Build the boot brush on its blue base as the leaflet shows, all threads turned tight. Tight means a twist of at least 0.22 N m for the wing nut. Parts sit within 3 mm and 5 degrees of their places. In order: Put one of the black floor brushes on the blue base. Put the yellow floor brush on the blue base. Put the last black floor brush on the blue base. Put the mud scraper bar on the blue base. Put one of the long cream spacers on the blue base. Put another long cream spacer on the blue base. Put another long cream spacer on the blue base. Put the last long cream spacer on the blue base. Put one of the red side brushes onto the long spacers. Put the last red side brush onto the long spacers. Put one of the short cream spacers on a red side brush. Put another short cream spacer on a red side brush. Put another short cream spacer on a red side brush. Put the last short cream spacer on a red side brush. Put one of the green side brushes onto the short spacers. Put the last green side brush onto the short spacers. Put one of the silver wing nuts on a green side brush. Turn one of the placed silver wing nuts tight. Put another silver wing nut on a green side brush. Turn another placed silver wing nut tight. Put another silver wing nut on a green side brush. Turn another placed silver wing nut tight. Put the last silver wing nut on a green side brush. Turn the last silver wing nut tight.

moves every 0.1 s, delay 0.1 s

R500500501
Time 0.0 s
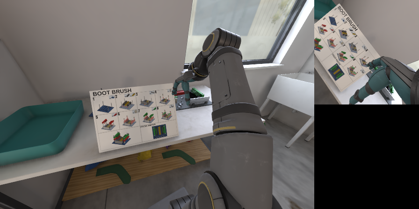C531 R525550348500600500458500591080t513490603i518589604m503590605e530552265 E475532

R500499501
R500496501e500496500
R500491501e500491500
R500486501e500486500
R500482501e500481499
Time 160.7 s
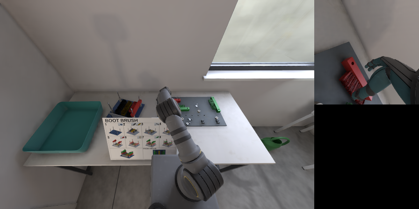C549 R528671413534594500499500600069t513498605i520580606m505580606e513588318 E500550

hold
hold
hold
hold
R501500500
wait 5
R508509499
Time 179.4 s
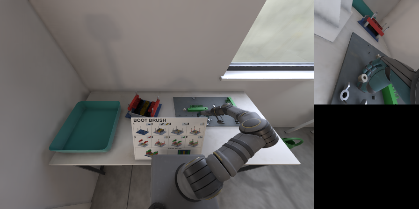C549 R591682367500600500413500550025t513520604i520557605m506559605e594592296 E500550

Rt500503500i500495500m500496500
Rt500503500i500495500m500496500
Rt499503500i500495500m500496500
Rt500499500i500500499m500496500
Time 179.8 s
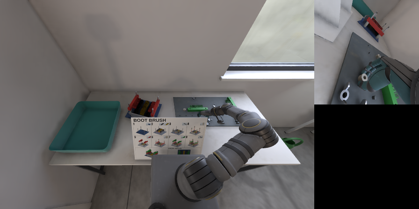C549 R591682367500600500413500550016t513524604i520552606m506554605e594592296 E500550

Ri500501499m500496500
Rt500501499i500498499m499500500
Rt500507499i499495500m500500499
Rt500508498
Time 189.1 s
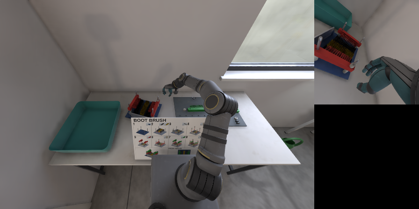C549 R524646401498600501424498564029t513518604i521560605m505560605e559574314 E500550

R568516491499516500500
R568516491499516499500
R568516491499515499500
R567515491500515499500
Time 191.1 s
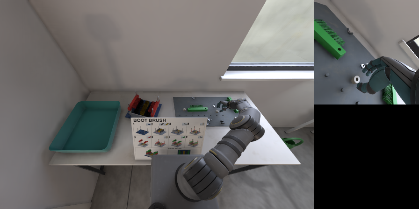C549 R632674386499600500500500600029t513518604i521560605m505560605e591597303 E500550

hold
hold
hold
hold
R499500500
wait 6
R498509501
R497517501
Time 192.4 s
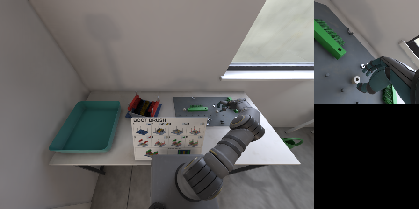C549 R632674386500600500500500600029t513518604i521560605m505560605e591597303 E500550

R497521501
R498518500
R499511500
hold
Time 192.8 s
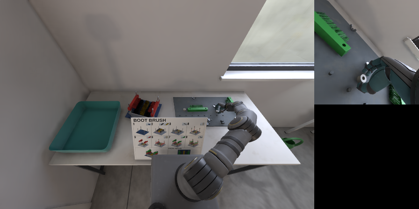C549 R631681387500600500500500600029t513518604i521560605m505560605e591601304 E500550

hold
hold
Rt500505500i499494500m500496500
hold
Ri500494500m500496501
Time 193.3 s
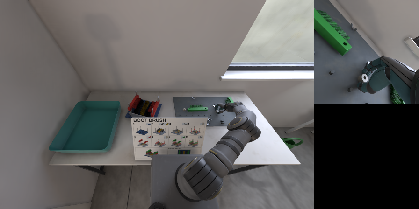C549 R631682387500600500500500600024t513521604i520557606m505558605e591601304 E500550

Rt500504501i500494500m500496501
Rt500503500i500494500m500495500
Rt500504500i500495500m500494500
Rt500501500i500498500m500494500
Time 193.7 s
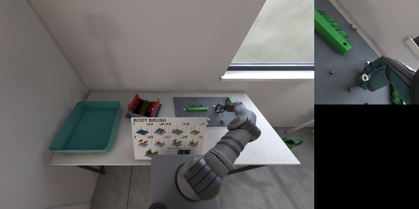C549 R631682387500600500500500600015t513524605i520550606m505553605e591601304 E500550

Rt500502499i500498499m500499499
Rt501507498i499496498m500499498
Rt501508498
Ri499497499m500498499
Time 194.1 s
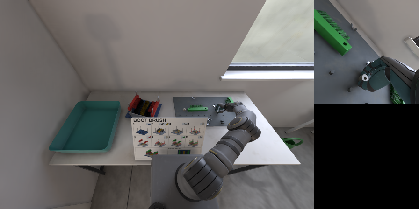C549 R631682387500600500500500600013t513525604i520549605m505552605e591601304 E500550

hold
hold
R500489500m500497499
R498477500
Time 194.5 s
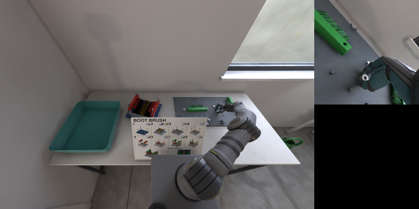C549 R631682387500600500500500600013t513525604i520549605m505552605e591601304 E500550

R490467499500498500500t500507498i499496499
R479465497499494500500
R462467496499489500500
R447472494500485500500t501508498i500495499
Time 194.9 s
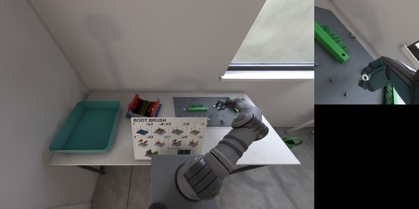C549 R626670386500600500496500600013t513525604i520549606m505552605e590592302 E500550

R437475493500482500500m500496499
R433476493500480500500i499495498
R432476493500480501500
R431476493499480501500
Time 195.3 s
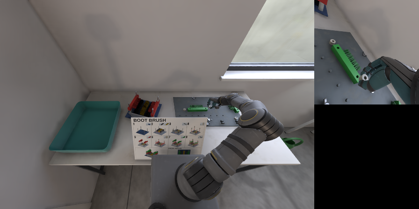C549 R603661384501600500473500596012t513525604i520548606m505552605e586578297 E500550

R432476492499480501500
R431477493500480500500
R432478493500480500500
R432481493500480501500
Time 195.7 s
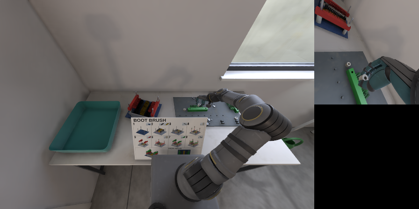C549 R578652381501600500450500587012t513525604i520549605m505552605e580568293 E500550

R432485492499480501500
R432488492499480501500
R431491492500480500500
R430494493500479500500
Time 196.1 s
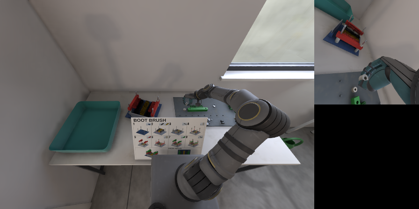C549 R552647378500600500430501571012t513525604i520549605m505552605e573563293 E500550

R430496493500479500500
R429497492499479501500
R429497492500480501500
R429497492500480501500
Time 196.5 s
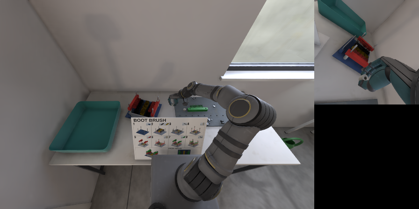C549 R526645375501600500413501549012t513525604i520549605m505552605e567562297 E500550

R430496492500480500500
R434497493500480500500
R446504494500484500500
R460510495500488501500
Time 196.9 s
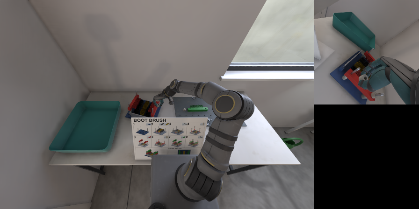C549 R498645372501600500403501524012t513525604i520549605m505552605e558565306 E500550

R478509497
hold
hold
R501500500
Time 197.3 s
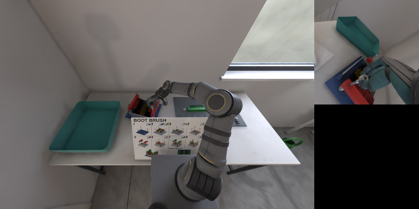C549 R492647371500600500402500518012t513525604i520549605m505552605e556567309 E500550

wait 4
R502500500
hold
hold
R501499500
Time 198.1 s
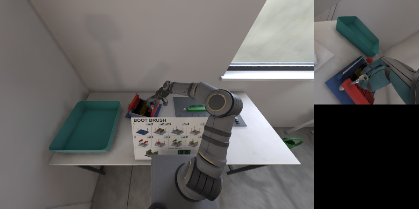C549 R493647371500600500402500518012t513525604i520549605m505552605e556567309 E500550

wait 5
R500502500501499500500
R501505499502499500500
R501507499502500500500
R501507500i500496499m500496498
R500507500
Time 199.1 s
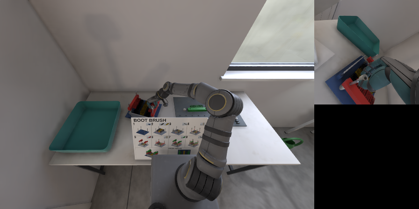C549 R493649371500600502402500518012t513525604i520549605m505552605e557567309 E500550

R500506500
hold
R501501500
Rt500506499i499498499m500497499
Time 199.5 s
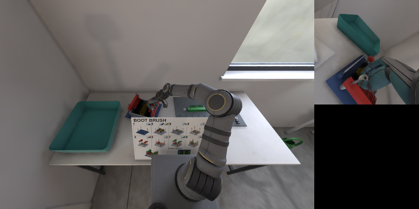C549 R493651371500600502402500518012t513525604i521549605m505552605e557568310 E500550

hold
hold
R500514500
R500528500
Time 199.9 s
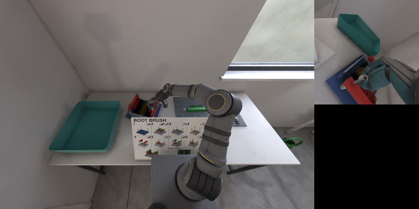C549 R493651371500600502402500518013t513525605i521549605m505552605e557568310 E500550

R500535500
R501530500
R501519500
hold
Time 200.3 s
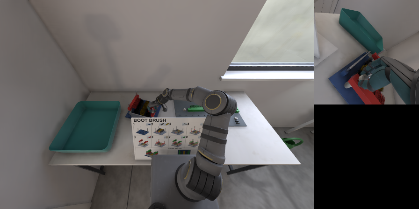C549 R493662371500600502402500518013t513525605i520549605m505552605e557573314 E500550

hold
hold
Rt501503499i500499500m500499499
Rt501500500i500499500m500499500
Rt500499500i500501500m500501500
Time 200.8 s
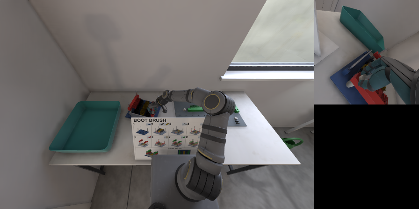C549 R493664371500600502402500518013t513525605i521549605m505552605e558575315 E500550

Rt500498500i500502500m500502500
Rt500498500i500503500m500503500
Rt500497500i500503500m500503500
Rt500494500i500509500m500506500
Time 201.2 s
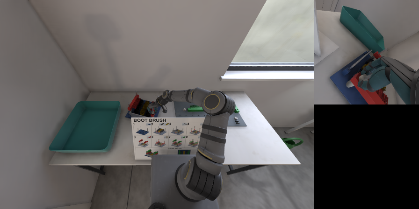C549 R493664371500600502402500518017t513523605i521551606m505554605e558575315 E500550

Rt500496500
Ri499506500
hold
hold
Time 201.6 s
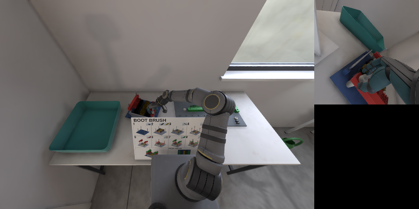C549 R493664371500600502402500518028t513518605i520560606m505560605e558575315 E500550

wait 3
R500492500
R500482500
R501472500
R501466500
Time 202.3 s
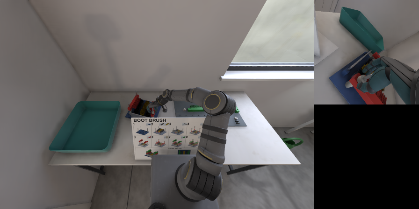C549 R493661371500600502402500518029t513518605i520560606m505560605e557573314 E500550

R501459500
R500453500
R500453500
R500458499
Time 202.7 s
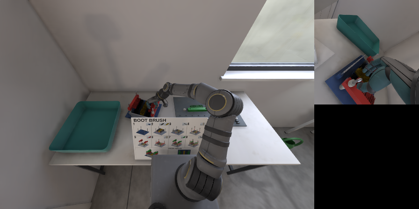C549 R493647371500600502402500518029t513518605i520560606m505560605e557566308 E500550

R501473500
R501487500
hold
hold
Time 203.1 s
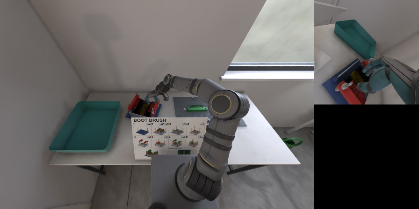C549 R493636371500600502402500518029t513518605i520560606m505560605e556562304 E500550

hold
R501501501
R503505502499502501500
R507511504496505503500e500503504
R513520507494509504500e498505506
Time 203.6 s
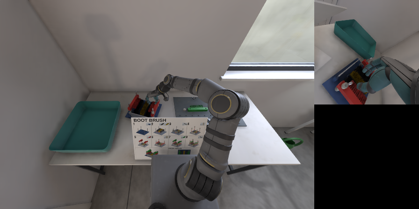C549 R493637371500600501402499520029t513518605i520560606m505560605e556563304 E500550

R519528511492513505500e496506509
R528535515491518506500e496508511
R537540519491522506500e495510512
R546543521492526504500e494511512
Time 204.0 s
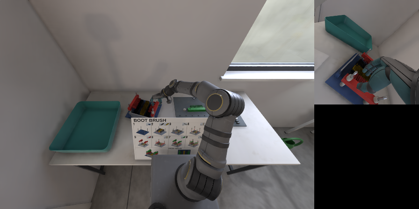C549 R501648375492599491407496537029t513518605i520560606m505560605e555565307 E500550

R556544523494528502500e493511512
R565542524496530499500e492511512
R573538523499531496500e491510511
R578531522502530493500e490509509
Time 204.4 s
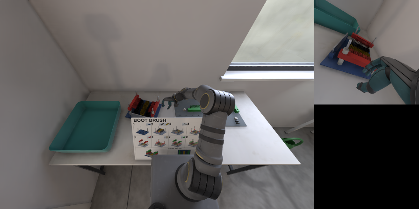C549 R522664384486598488427498568029t513518605i520560606m505560605e552569312 E500550

R578522519504528491500e490507508
R574514515505524490500e491506507
R565507511505520491500e492505505
R552502508504516492500e493504503
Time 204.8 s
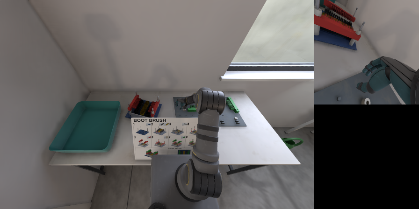C549 R550672390493600496454501589029t513518605i520560606m505560605e549573315 E500550

R536499506503511494500e495502502
R519498503502506496500e497500501
hold
hold
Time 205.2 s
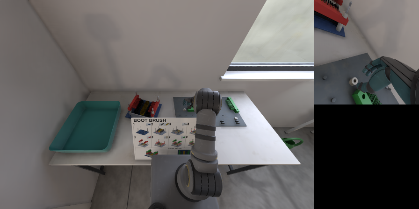C549 R563672392500600500466500594029t513518605i520560606m505560605e547574317 E500550

hold
hold
R500500500
hold
R499500500
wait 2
